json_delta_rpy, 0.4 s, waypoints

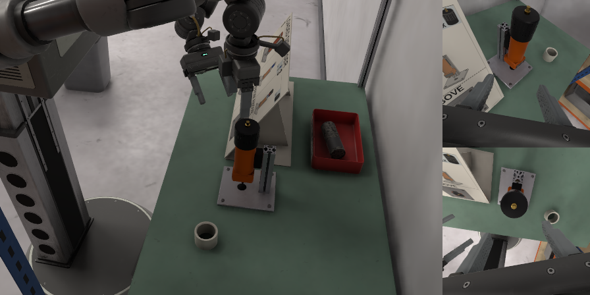R 522 -67 1092, 0 0 -100, 44 -90 0, 80. L 443 68 989, 48 -61 -62, -79 -62 0, 70. Base. Camera 622 -851 1704, -12 71 -70, 98 19 2

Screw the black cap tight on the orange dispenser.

{"done": true}
